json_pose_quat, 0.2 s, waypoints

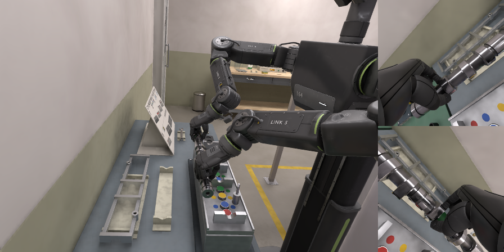R 481 -117 1071, -4 -13 -99, 99 -13 -2, 7, tips 13 25 104, 13 51 105, 5 38 52, -8 35 48, -18 34 43. L 513 134 1071, -1 0 -100, -99 13 1, 5, tips 13 -26 104, 15 -51 105, 5 -38 53, -8 -35 47, -18 -35 43. Base. Camera 679 625 1454, -19 -90 -40, -98 18 8
{"right": {"position": [0.481, -0.117, 1.071], "rotation": [0.037, 0.750, 0.658, -0.056], "gripper": 0.007, "thumb": [0.013, 0.025, 0.104], "index": [0.013, 0.051, 0.105], "middle": [0.005, 0.038, 0.052], "ring": [-0.008, 0.035, 0.048], "little": [-0.018, 0.034, 0.043]}, "left": {"position": [0.513, 0.134, 1.071], "rotation": [0.004, 0.659, -0.752, -0.006], "gripper": 0.005, "thumb": [0.013, -0.026, 0.104], "index": [0.015, -0.051, 0.105], "middle": [0.005, -0.038, 0.053], "ring": [-0.008, -0.035, 0.047], "little": [-0.018, -0.035, 0.043]}, "base": [0.000, 0.000, 0.000]}

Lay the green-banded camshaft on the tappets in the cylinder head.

{"right": {"position": [0.419, -0.109, 1.072], "rotation": [0.035, 0.751, 0.657, -0.061], "gripper": 0.000, "thumb": [0.017, 0.047, 0.096], "index": [0.017, 0.028, 0.095]}, "left": {"position": [0.449, 0.142, 1.069], "rotation": [0.008, 0.659, -0.752, -0.010], "gripper": 0.000, "thumb": [0.017, -0.047, 0.096], "index": [0.017, -0.030, 0.096], "ring": [-0.009, -0.036, 0.046]}}
